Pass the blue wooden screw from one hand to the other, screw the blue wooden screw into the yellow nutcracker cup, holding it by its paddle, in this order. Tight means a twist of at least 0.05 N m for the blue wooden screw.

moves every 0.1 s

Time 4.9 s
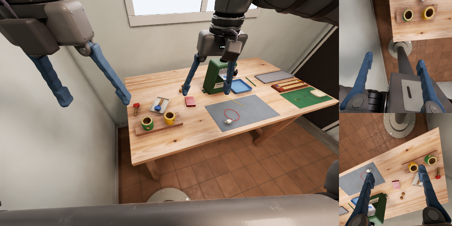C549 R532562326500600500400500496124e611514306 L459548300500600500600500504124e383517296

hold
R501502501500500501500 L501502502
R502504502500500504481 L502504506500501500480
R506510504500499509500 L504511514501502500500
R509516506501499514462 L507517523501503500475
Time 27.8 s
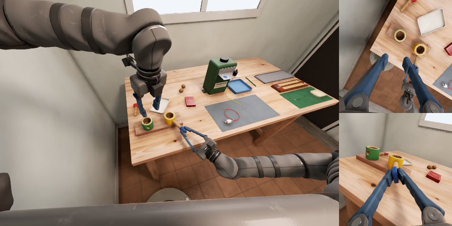C549 R520630333433504574571471565011e638591274 L482585326487599511576503565042e408513310

R500501500448504557500e501508488
R500501500449504557500e501508488
R500501500449504557500e501508488
R500501500449504557500e500508488
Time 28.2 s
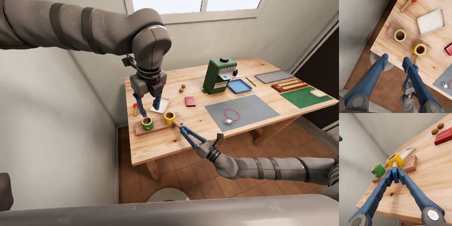C549 R520630333433504575564554554011e638593270 L482585326487599511576503565042e408513310

R500501500449504558500e500508488
R500501500451504555540
R500501500461503543540
R500501500477502525540
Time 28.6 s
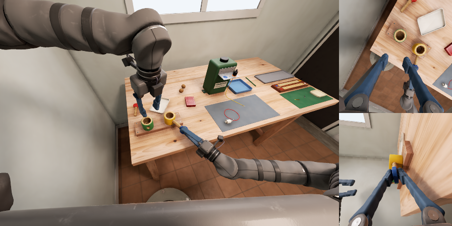C549 R519630333433505574516598508016e638595266 L482585326487599511576503565042e408513310

R500500500503500496540
R500500500527498471500
R500499500543497453500
R500500501549497445500e499493513
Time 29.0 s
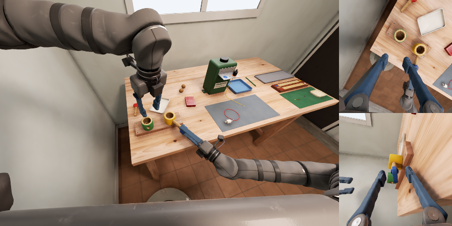C549 R520630333433504575532592523056e638595267 L482585326487599511576503565042e408513310

R500500500551497443500e499492514
R500500500551497443500e499491514
R500500500551496443500
R500500500551496443500
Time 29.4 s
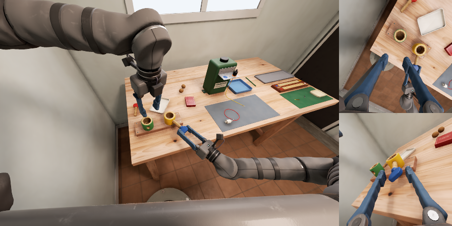C549 R520630333434504575572529563056e638593271 L482585326487599511576503565042e408513310

R500500501551496442500
R500500500551497442500e498492513
R500500500551497443500e497492514
R500500500551497443500e497491514
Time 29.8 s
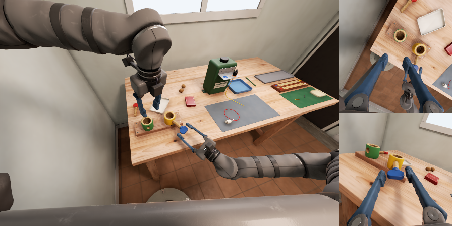C549 R520630333434505575561445557056e637590275 L482585326487599511576503565042e408513310

R500500500551496443500e497492513
R500500500549496445460e497492513
R499500500538497457460
R500500501522499475460
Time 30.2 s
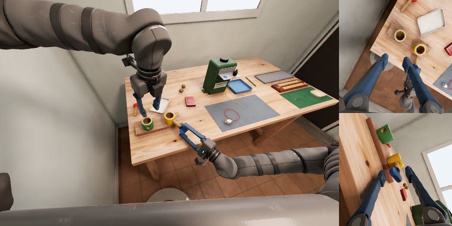C549 R520630333433504575510401514054e636588280 L482585326487599511576503565042e408513310

R500500500496500504460
R500500500473502530476
R500501500457503548500
R500501500450503555500e503507488
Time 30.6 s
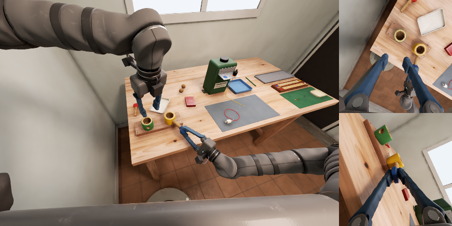C549 R519630333434504575527408529011e637589278 L482585326487599511576503565042e408513310

R500501500449503557500e502507488
R500501500448503557500e502507489
R500501500448504557497e502508488
R500501500448504557500e502508488
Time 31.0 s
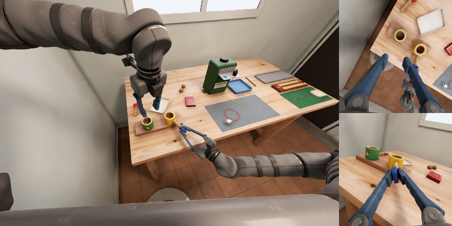C549 R519630333433504574570471565011e637591274 L482585326487599511576503565042e408513310

R500501500448504557500e501508488
R500501500449504557500e501508488
R500501500449504557500e501508488
R500501500449504557500e501508487
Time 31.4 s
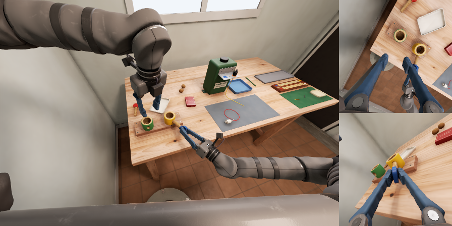C549 R519630333433504574564554554011e638593271 L482585326487599511576503565042e408513310

R501501500448504558500e501508487
R501501500450504555540
R501501500461503543540
R501501500477502525540
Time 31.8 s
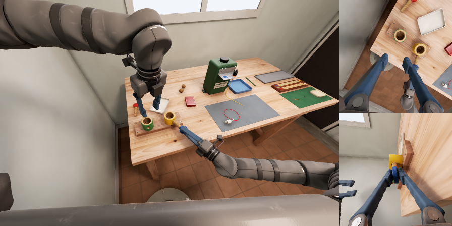C549 R519630333433505574515599508011e638596267 L482585326487599511576503565042e408513310

R501501500504500496540
R501501500527499470540
R500499500543498452524e499494511
R500499500549497445500e499492514
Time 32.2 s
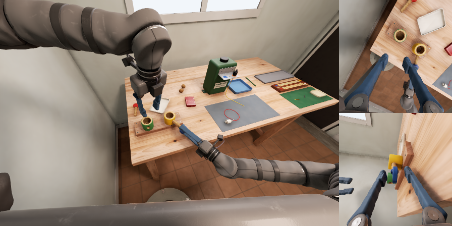C549 R519630333434505575533592524051e638595267 L482585326487599511576503565042e408513310

R500499500551497443500e499492514
R500500500551496443500e499492513
R500500500551496443500e498493513
R500500500551496443500e498492513
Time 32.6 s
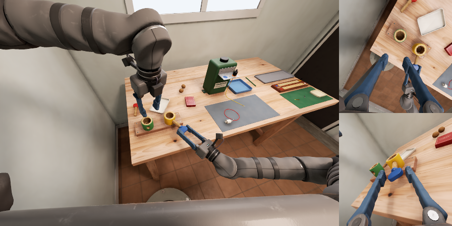C549 R519630333434505575572529563056e638593272 L482585326487599511576503565042e408513310

R500500501551497443500e498492513
R500500500551497443500
R500500500551497443500
R500500500551496443500
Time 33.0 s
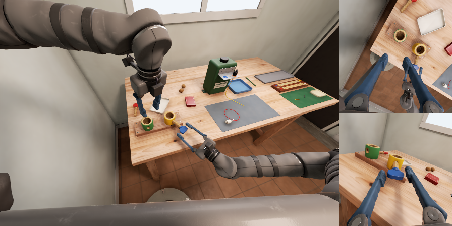C549 R519630333434504575561445557056e637590276 L482585326487599511576503565042e408513310

R499500500551496442500e497491514
R499500501549496445460e497490515
R499500500538498457460
R500500500525499472460
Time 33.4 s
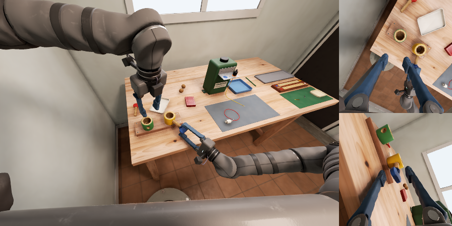C549 R519630333433504575510401514056e636588280 L482585326487599511576503565042e408513310

R501500500512499486500
hold
R500499500501500498468
R500500500
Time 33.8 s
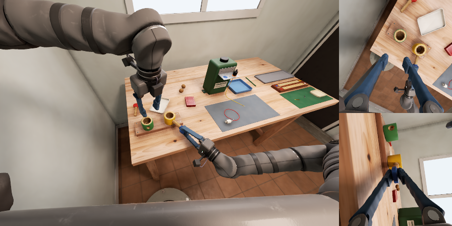C549 R519630333433504574497400503011e636587281 L482585326487599511576503565042e408513310

R500501500500500500500
hold
hold
hold
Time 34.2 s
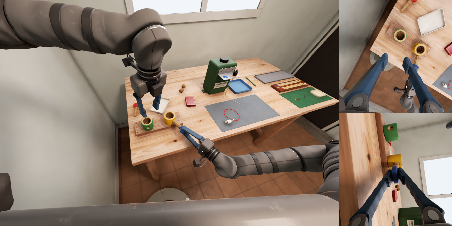C549 R519630334433504575497400503011e636587281 L482585326487599511576503565042e408513310

R500501500484501518500
R500501500468502536500
R500501500454503551500e503508489
R500501500449504556500e502508488
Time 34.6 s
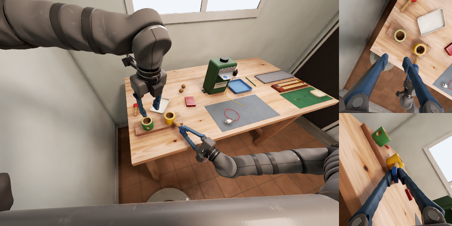C549 R519630334433504574534413535011e636589279 L482585326487599511576503565042e408513310

R500501500448504557500e502508488
R500501500448504557500e502509488
R500501500448504557500e502509487
R500501500448504557500e501509487
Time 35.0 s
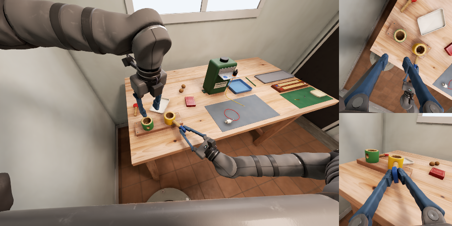C549 R519630334433504574573481566011e637591275 L482585326487599511576503565042e408513310

R500501500448504557500e501509487
R500501500449504558500e501509488
R500501500449504557500
R500501500449504557500
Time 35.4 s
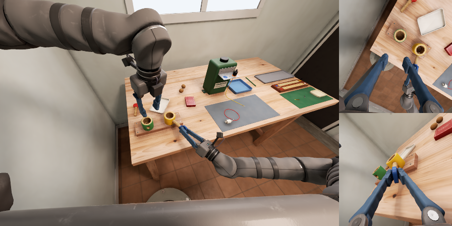C549 R519630334433504574559563550011e637594271 L482585326487599511576503565042e408513310

R500501500448504557500
R500501500450504555540
R500501500461503543540e500506491
R500501500477502526540e500503496
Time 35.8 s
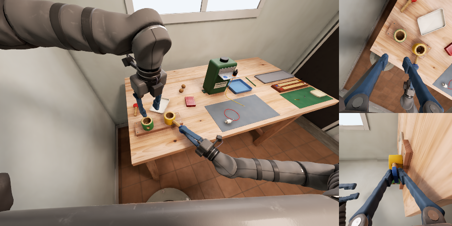C549 R519630334433505574511599504016e638596266 L482585326487599511576503565042e408513310

R500501500504500496540e499499503
R500500500527499470529e499496508
R500499500543497452500
R500500500549497445500
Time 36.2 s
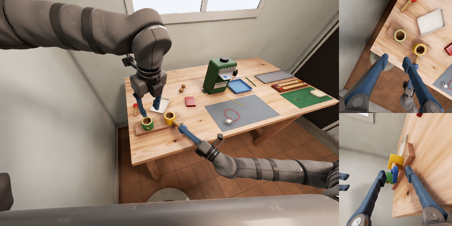C549 R519630334434505575540587530056e638596268 L482585326487599511576503565042e408513310

R500500500551496444500
R500500500551497443500
R500500500551497443500e499491514
R500500500551497443500
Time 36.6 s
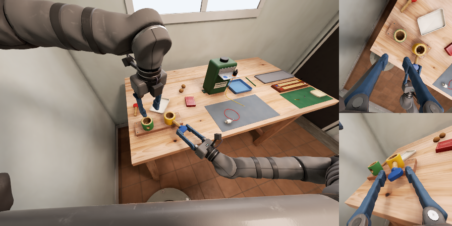C549 R519630334434504575574518565056e637594272 L482585326487599511576503565042e408513310

R500500501551496443500
R500500501551496442500
R500500500551496442500e498491514
R500500500551497443500e497491515
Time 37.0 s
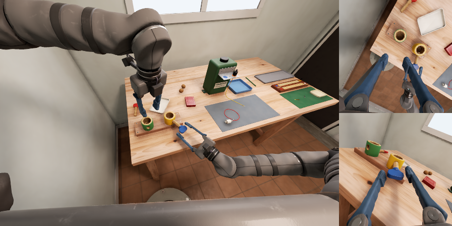C549 R519630334434505575556436553056e637591276 L482585326487599511576503565042e408513310

R500500500551497443500
R500500500549497445460
R500500500538497457460
R500500500522498475460
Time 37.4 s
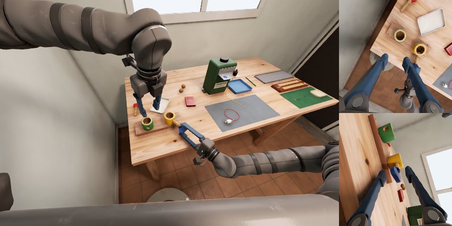C549 R519630334434504575505401510056e636588280 L482585326487599511576503565042e408513310

R500500500496500504500
R499500500473502530460
R499500500457503548473e502507490
R500501500450503555500e502507489
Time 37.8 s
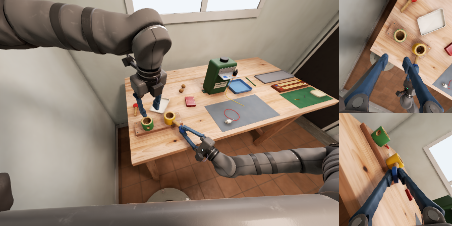C549 R518630334434504575534413535011e636589279 L482585326487599511576503565042e408513310

R500501500449503557500e503507489
R500501500448504557500e502508487
R500501500449504557500e502509487
R500501500448504557500e502509487
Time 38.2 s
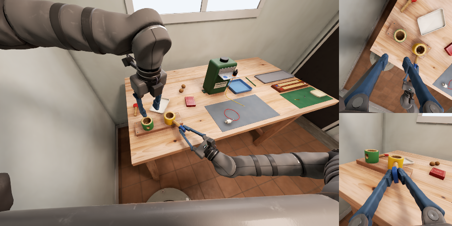C549 R518630334433504574573482566011e637591275 L482585326487599511576503565042e408513310

R500501500449504557500e502508487
R500501500448504557500
R500501500449504557500
R500501500449504557500
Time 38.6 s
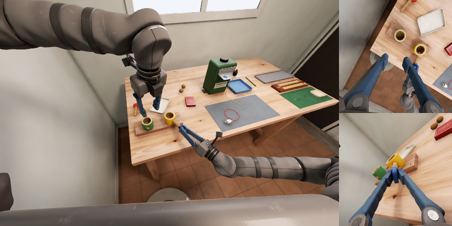C549 R518630334433504574559563549011e637594271 L482585326487599511576503565042e408513310

R500501500449504557500e500508487
R501501500451504555540e500507489
R501501500461503543540
R501501500477502526540
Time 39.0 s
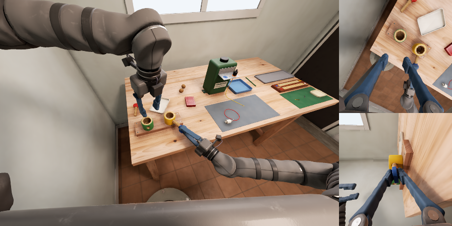C549 R518630334433504574511599504011e637597267 L482585326487599511576503565042e408513310

R501501500503500496540
R500500500527499471540
R500499500543498452519
R500500500549497445500
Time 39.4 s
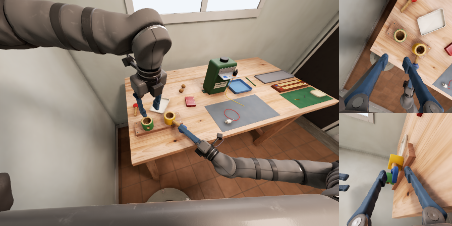C549 R518630334434504575540587530055e637596268 L482585326487599511576503565042e408513310

R500500500551497443500e499491514
R500500500551496443500e499490515
R500500500551496443500e499490516
R500499500551496443500e498491514
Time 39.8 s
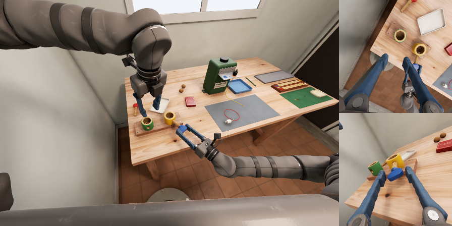C549 R518630334433504575574518565056e637593272 L482585326487599511576503565042e408513310

R500500500551497443500e498492514
R499500500551497443500
R500500501551497443500
R500500501551497442500
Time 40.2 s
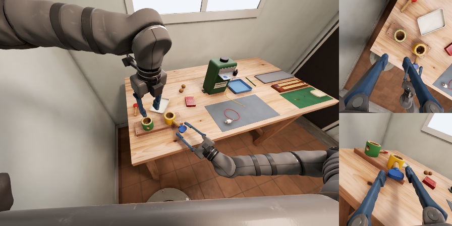C549 R518630334434504575556436553056e636591277 L482585326487599511576503565042e408513310

R500500500551497442500e497490514
R500500500549497445460e497490515
R500500500538497457460
R500500500525498472460
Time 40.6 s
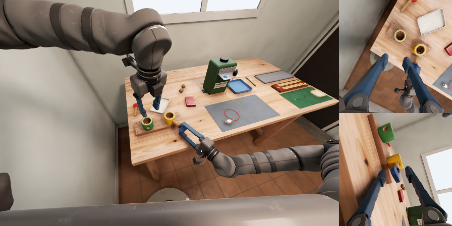C549 R518630334434504575505401510056e635588281 L482585326487599511576503565042e408513310

R500500500512499486500
hold
R500500500501500498465
hold
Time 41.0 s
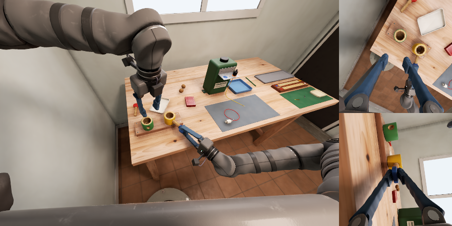C549 R518630335434504575497400503011e635587282 L482585326487599511576503565042e408513310

R500501499
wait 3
R500501499484501518500
R500501499467502536500
R500501500454503551500
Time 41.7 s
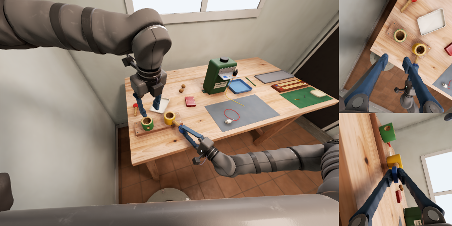C549 R518630335433504574512402516011e635588281 L482585326487599511576503565042e408513310

R500501500449504556500e503509487
R500501500448504557500e502509488
R500501500448504558500e502509488
R500501500448504557500e502509487
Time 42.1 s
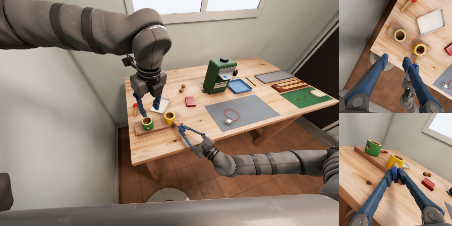C549 R518630335433504574563451560011e636591277 L482585326487599511576503565042e408513310

R500500500449504557500e501509487
R500500500449504557500e501509487
R500500500449504557500e501509487
R500500500449504557500e501509487
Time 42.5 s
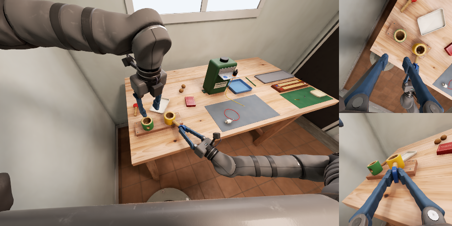C549 R518630335433504574571535561011e637594272 L482585326487599511576503565042e408513310

R500500500448504557500e501509487
R500500500448504557500e500509486
R500501500451504555540e500509487
R501501500462503543540
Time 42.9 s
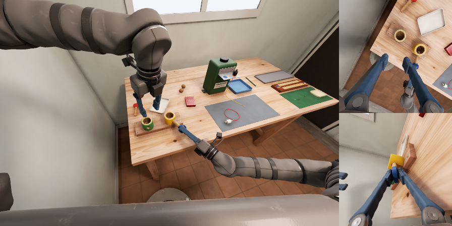C549 R518630335433505574528594519011e637596268 L482585326487599511576503565042e408513310

R501501500478502526540
R501501500503500496540
R500499500527499471527
R500499500543498452500
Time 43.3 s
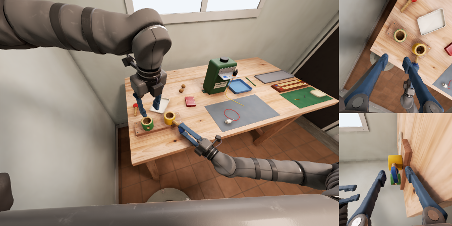C549 R518630335433505574519598511056e637597267 L482585326487599511576503565042e408513310

R500500500549497445500e499492514
R500500501551497443500e499490516
R500500501551496443500
R500500501551496443500
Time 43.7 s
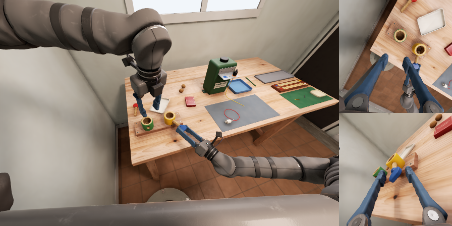C549 R518630335434504575567549556056e637594272 L482585326487599511576503565042e408513310

R500500500551497443500
R500500500551497443500e498492514
R500500500551497443500e497491515
R500500500551497442500e497490516
